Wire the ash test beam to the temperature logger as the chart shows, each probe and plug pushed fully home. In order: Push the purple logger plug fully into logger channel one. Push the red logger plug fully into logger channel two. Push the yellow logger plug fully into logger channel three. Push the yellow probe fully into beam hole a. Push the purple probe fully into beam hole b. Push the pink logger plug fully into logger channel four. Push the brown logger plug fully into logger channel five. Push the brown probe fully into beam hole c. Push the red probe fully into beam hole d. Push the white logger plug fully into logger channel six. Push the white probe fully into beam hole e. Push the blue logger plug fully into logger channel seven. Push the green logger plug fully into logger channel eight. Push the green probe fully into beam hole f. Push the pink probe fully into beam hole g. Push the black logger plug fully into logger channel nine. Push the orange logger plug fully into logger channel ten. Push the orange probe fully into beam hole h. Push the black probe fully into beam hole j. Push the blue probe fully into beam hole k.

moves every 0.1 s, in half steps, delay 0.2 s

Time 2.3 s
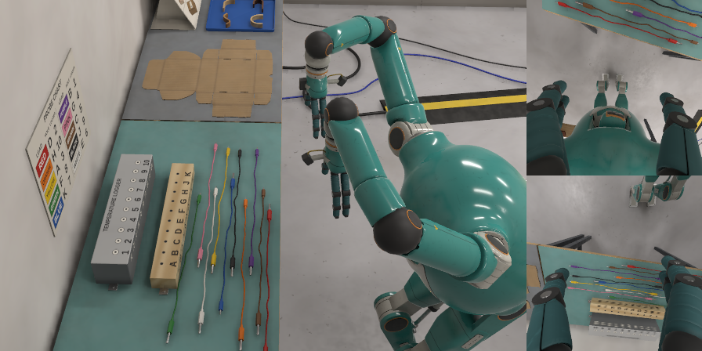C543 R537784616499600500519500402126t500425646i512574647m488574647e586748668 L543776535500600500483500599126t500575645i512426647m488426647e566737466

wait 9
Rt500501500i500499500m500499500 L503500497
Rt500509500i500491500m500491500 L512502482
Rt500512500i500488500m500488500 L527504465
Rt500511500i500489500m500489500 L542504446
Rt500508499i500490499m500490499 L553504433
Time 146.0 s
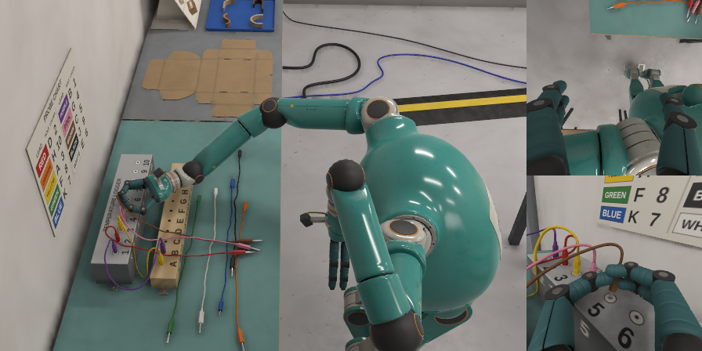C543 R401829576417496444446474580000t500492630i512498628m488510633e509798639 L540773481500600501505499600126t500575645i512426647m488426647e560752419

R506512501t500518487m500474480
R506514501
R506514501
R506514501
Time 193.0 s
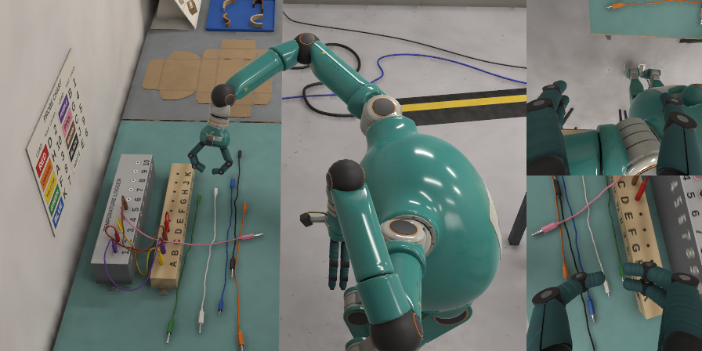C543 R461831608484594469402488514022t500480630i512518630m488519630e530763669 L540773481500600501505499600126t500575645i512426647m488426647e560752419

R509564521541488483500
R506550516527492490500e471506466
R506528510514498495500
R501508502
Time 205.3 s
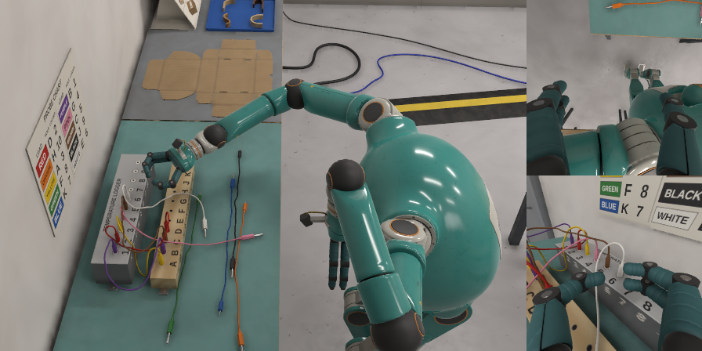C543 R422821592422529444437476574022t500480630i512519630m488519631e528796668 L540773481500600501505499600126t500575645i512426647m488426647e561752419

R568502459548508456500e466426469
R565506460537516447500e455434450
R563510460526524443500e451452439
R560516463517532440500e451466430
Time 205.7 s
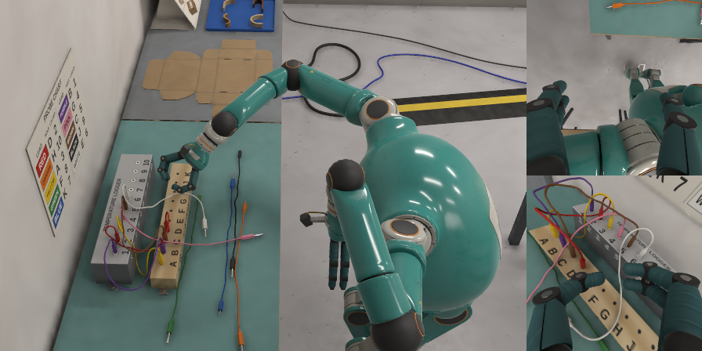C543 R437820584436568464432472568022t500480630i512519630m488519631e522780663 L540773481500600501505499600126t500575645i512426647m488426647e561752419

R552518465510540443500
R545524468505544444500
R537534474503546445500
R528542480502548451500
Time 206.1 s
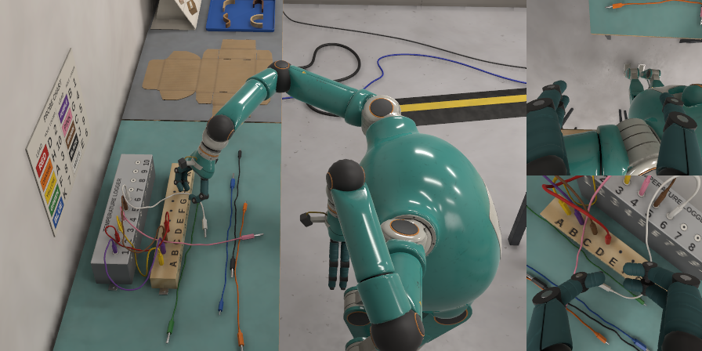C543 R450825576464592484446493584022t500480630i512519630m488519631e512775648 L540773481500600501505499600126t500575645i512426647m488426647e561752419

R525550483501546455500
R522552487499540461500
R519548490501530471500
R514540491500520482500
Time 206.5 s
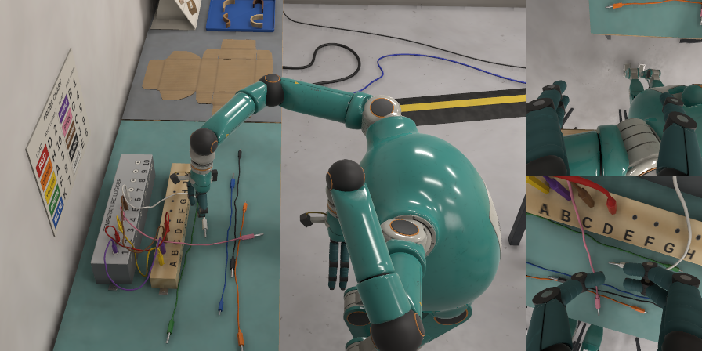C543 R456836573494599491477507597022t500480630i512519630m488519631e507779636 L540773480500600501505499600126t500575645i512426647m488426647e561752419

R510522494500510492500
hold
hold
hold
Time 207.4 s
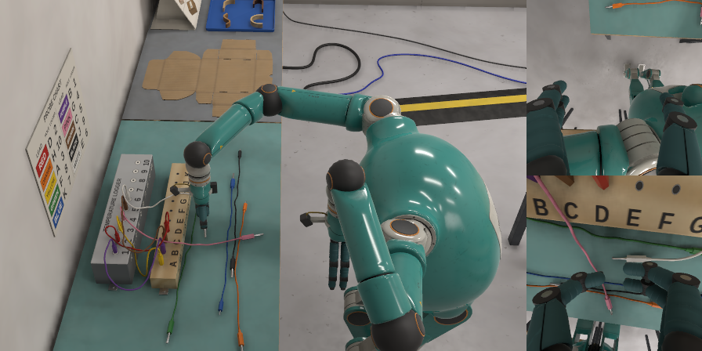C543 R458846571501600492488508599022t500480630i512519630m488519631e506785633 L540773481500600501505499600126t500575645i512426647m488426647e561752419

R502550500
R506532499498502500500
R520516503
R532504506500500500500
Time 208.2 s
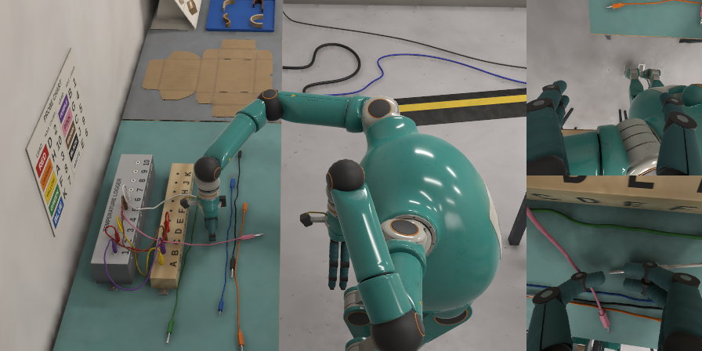C543 R465856572501600491489509599022t500480630i512519630m488519631e508790638 L540773481500600501505499600126t500575645i512426647m488426647e561752419

R498476500500506500500
R500474500500512500500
R500472502502524499500
R500472502502538499500
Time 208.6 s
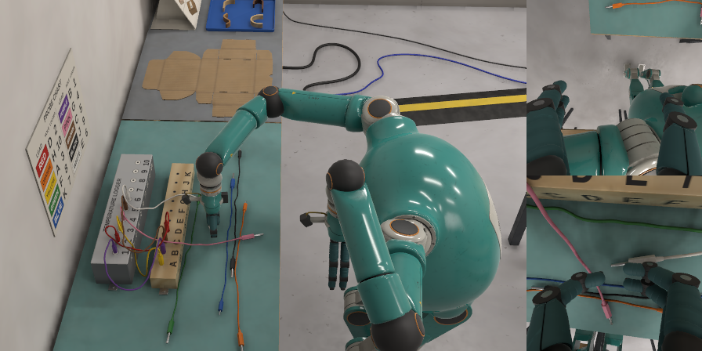C543 R465851572500600491494509599022t500480630i512519630m488519631e508787639 L540773481500600501505499600126t500575645i512426647m488426647e561752419

R499476506502552499500
R500480510503562497500
R499484514505566497500
R498490516505568497500e502484507
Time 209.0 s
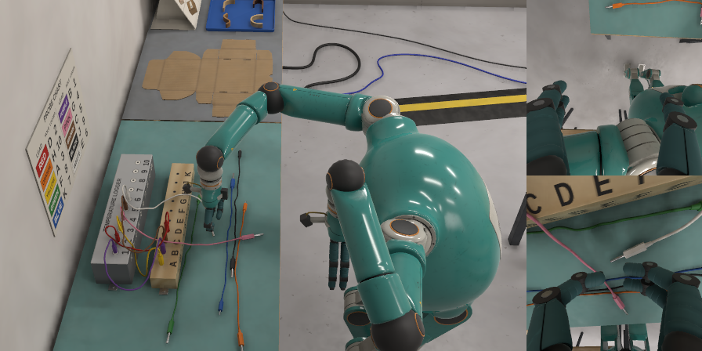C543 R465846574499600493530507595022t500480630i512519630m488519631e508784639 L540773481500600501505499600126t500575645i512426647m488426647e561752419

R498492518503568497500
R498492518503568497500
R497492520502566499500
R497494520504566499500
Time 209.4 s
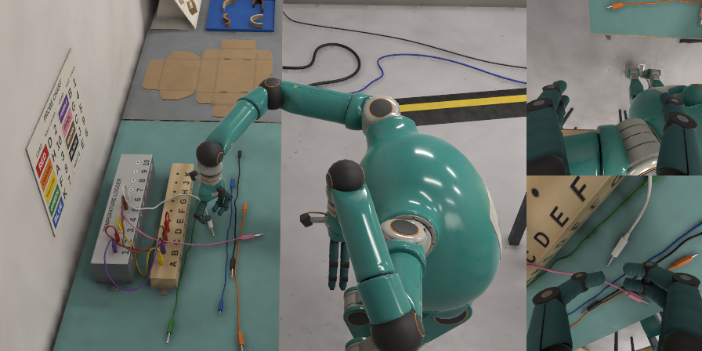C543 R464844577499600496573503568022t500480630i512519630m488519631e508782641 L540773481500600501505499600126t500575645i512426647m488426647e561752419

R498494518504564499500
R496496516502560499500
R499500512502548499500
R500502508502534499500
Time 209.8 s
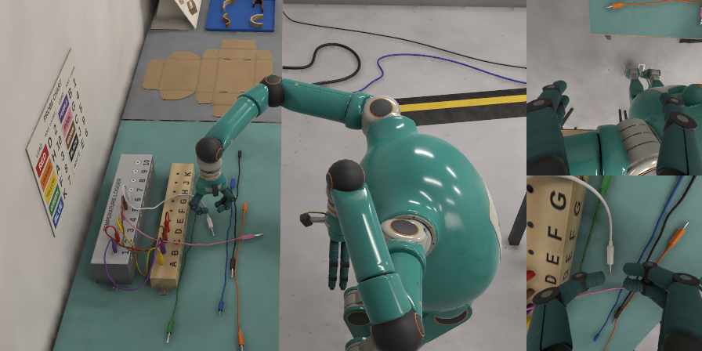C543 R464842581499600499596501527022t500480630i512519630m488519631e509781642 L540773481500600501505499600126t500575645i512426647m488426647e561752419

R499502504500518498500
hold
hold
R500500500500500500500
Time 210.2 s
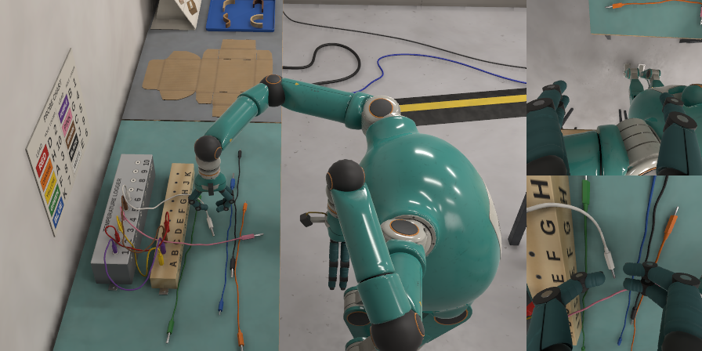C543 R464843583500600500599500511022t500480630i512519630m488519631e509781642 L540773481500600501505499600126t500575645i512426647m488426647e561752419

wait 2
R492522500506488501500
R486546499512476503500
R486562499510474502500
R487562501508480502500
R493548504
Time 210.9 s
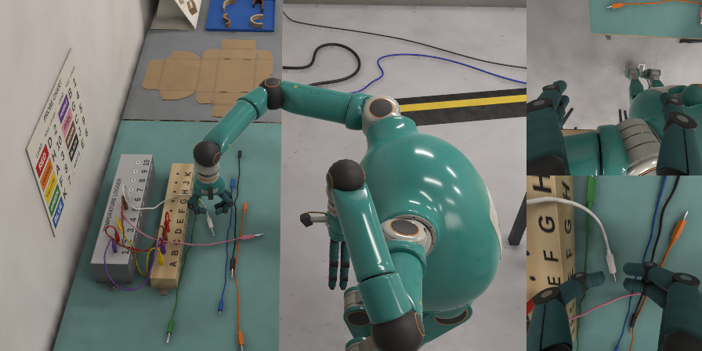C543 R462849583499600505598500522022t500480630i512519630m488519631e507784639 L540773481500600501505499600126t500575645i512426647m488426647e561752419

R498528501
R501512502
hold
R500500500
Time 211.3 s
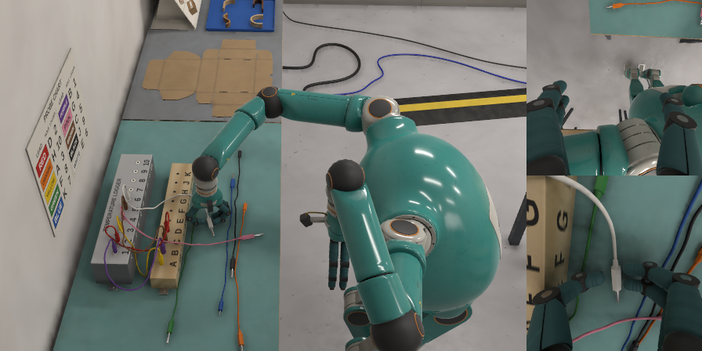C543 R461858583498600507596500528022t500480630i512519630m488519631e507788637 L540773481500600501505499600126t500575645i512426647m488426647e561752419

hold
hold
R500500500500498500500
hold
hold
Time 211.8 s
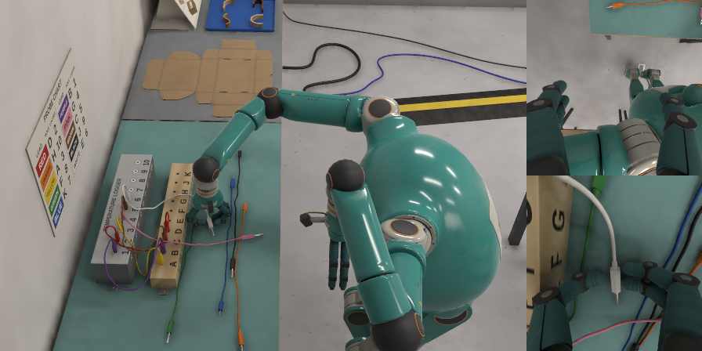C543 R461858583498600507596500528022t500480630i512519630m488519631e507788637 L540773481500600501505499600126t500575645i512426647m488426647e561752419

R500500500504500501500t500504500i500496500m500496500
R500500500508502502500t500505500i500495500m500495500
R500500500508502502500t500505500m500495500
R500500500506500501500t500504500i500495500m500495500
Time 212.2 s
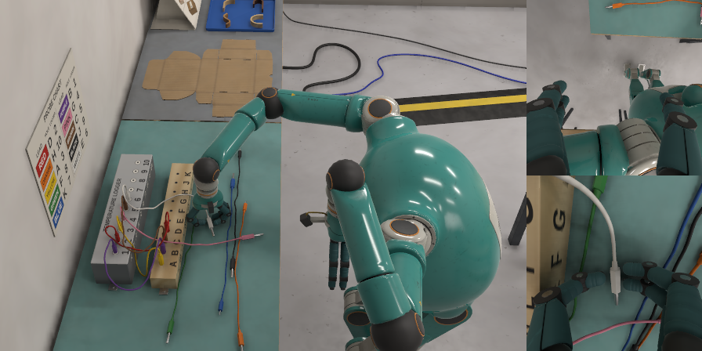C543 R461858583497599510596500528017t500482630i512517630m488516631e507788636 L540773481500600501505499600126t500575645i512426647m488426647e561752419

Rt500503500i500495500m500495500
Rt500503500i500495500m500495500
Rt500498500i500498500m500500499
Rt500507495i500495497m500494497
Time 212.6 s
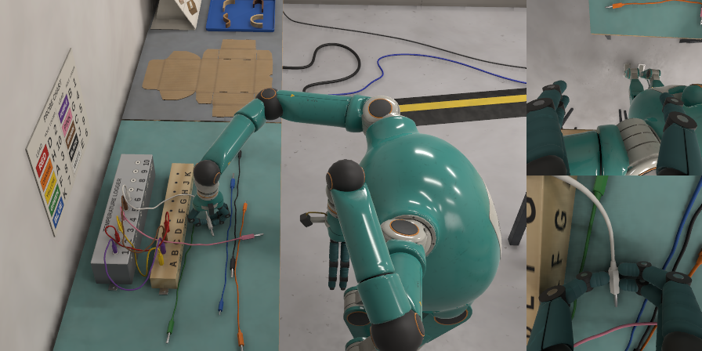C543 R461858583497599513596500528009t500485630i512512631m488512631e506788635 L540773481500600501505499600126t500575645i512426647m488426647e561752419

Rt500514489i500489493m500489493
Rt500520485i500485490m500484490
Rt500518487
Rt500518488i500484491m500484491
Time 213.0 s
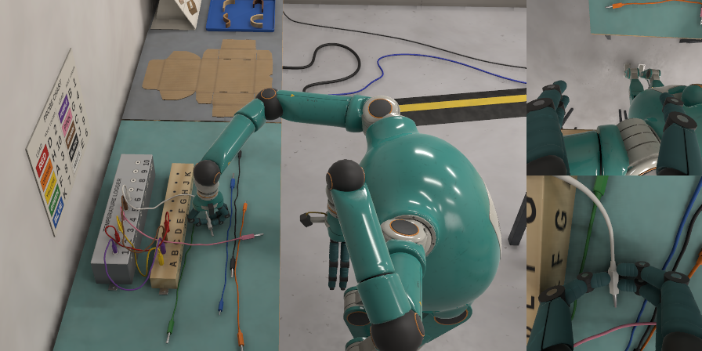C543 R461858583496599513596500528006t500487628i512511630m488510630e506788635 L540773481500600501505499600126t500575645i512426647m488426647e561752419

hold
hold
R500492500
R498480500500498502500
R498460500498490501500
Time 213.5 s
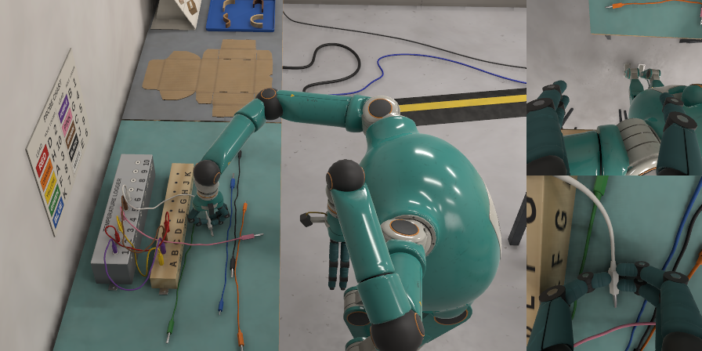C543 R461858583497599513596500528005t500488628i512510630m488510630e506787635 L540773481500600501505499600126t500575645i512426647m488426647e561752419

R496444499496482501500
R494434499495468505500
R489428495492454508500
R482430488489446510500
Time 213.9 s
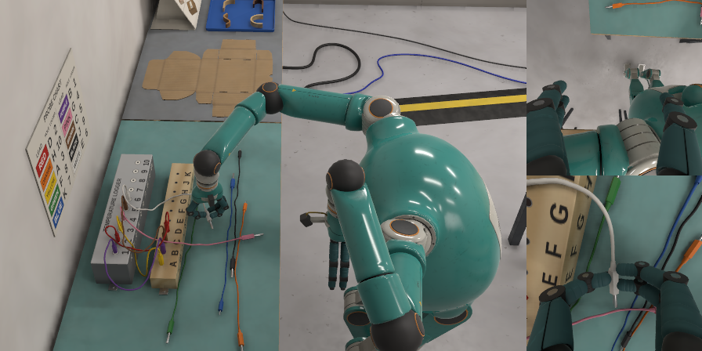C543 R460847583492599509591503542005t500488628i512510630m488510630e507782638 L540773481500600501505499600126t500575645i512426647m488426647e561752419

R476436480487440509500
R471440474489436512500e506472510
R467444474488436514500
R466446471490436516500
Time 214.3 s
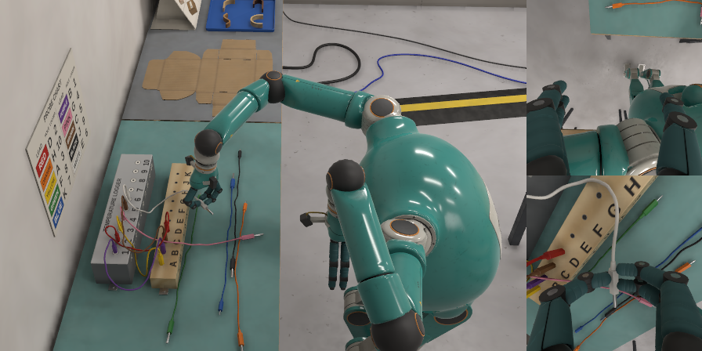C543 R454832579483598495564514576005t500488628i512510630m488510630e509775642 L540773481500600501505499600126t500575645i512426647m488426647e561752419

R466448471489436518500
R466448471491436520500
R468450472492438523500
R470452472491438527500
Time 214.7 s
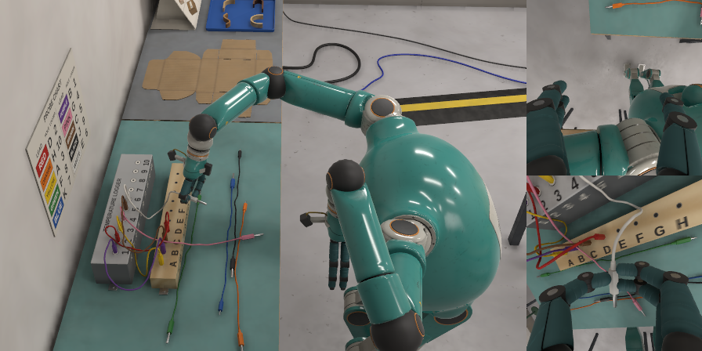C543 R447820572476595479519526595005t500488628i512510630m488510630e509773642 L540773481500600501505499600126t500575645i512426647m488426647e561752419

R469454474491440529500
R469454476491442531500
R469454474490442533500
R469456474489444536500
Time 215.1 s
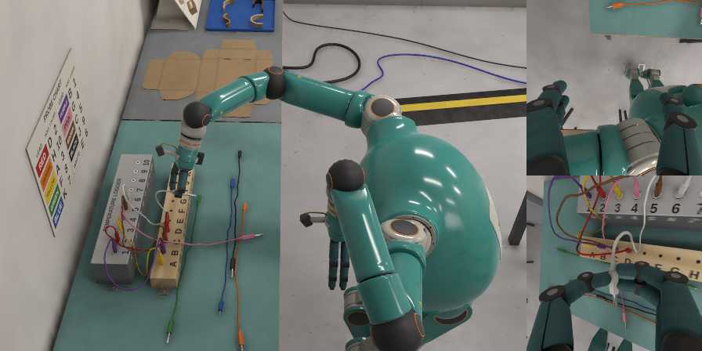C543 R440810566471587461470531590005t500488628i512510630m488510630e509774641 L540773481500600501505499600126t500575645i512426647m488426647e561752419

R471458476488448540500t500518488i500484489
R474464481485450544500
R479472487483452545500
R489492502479458544500
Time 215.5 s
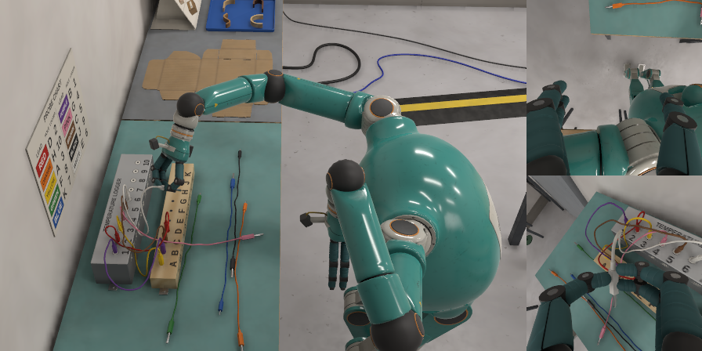C543 R433800561467574441429522567005t500488628i512510630m488510630e509777641 L540773480500600501505499600126t500575645i512426647m488426647e561752419

R502514519475464545500
R512536536468476546500
R520548546464488545500
R527556552460506538500
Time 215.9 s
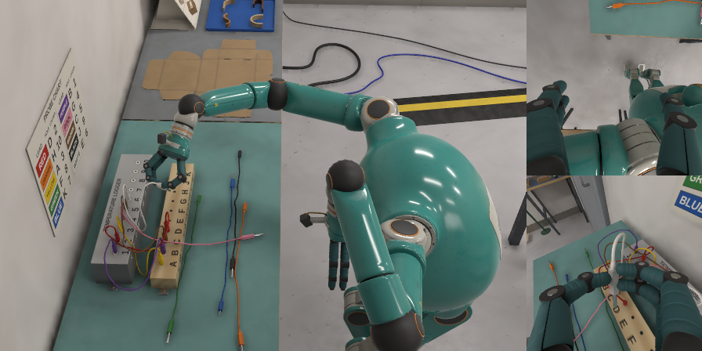C543 R433802564463549421410504544005t500488628i512510630m488510630e514793651 L540773480500600501505499600126t500575645i512426647m488426647e561752419

R529560552454522530500
R529560552454534520500
R528558548456540512500
R520552538463540508500
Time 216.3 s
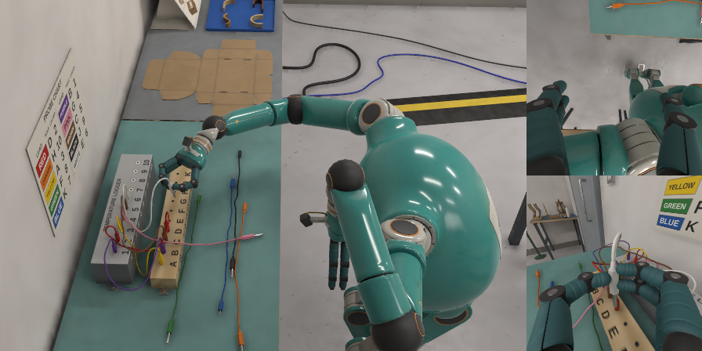C543 R438813575444513418417498556005t500488628i512510630m488510630e533818663 L540773481500600501505499600126t500575645i512426647m488426647e561752419

R511548523472534504500
R497540503491522504500
R482538489507512504500
R469534482512508503500
